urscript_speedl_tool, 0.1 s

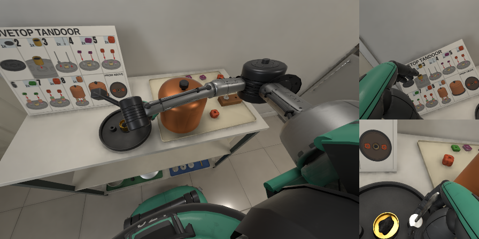R -140 404 275, -35 94 2, 29 9 95, 12, tips 14 24 124, 16 58 125, 7 45 63, -10 43 56, -21 42 51. L -366 78 131, 12 91 40, 32 35 -88, 96, tips 15 12 123, 21 -106 124, 4 -106 125, -13 -107 122, -28 -104 102. Base. Camera 443, 5 82 58, 100 -6 0

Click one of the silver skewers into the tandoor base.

speedl(in_tool([0.007, -0.011, -0.010, 0.00, 0.00, 0.00]), a=5) # right
rq_move(255) # right
set_thumb([-0.020, -0.200, 0.050]) # right
set_index([-0.020, 0.180, 0.070]) # right
set_middle([0.000, 0.000, 0.000]) # right
set_ring([0.000, 0.000, 0.000]) # right
set_little([0.000, 0.000, 0.000]) # right
speedl(in_tool([0.000, 0.000, 0.000, 0.00, 0.00, 0.00]), a=5) # left
rq_move(0) # left
set_thumb([0.000, 0.000, 0.000]) # left
set_index([0.000, 0.000, 0.000]) # left
set_middle([0.000, 0.000, 0.000]) # left
set_ring([0.000, 0.000, 0.000]) # left
set_little([0.000, 0.000, 0.000]) # left
set_base([0.000, 0.000, 0.00])
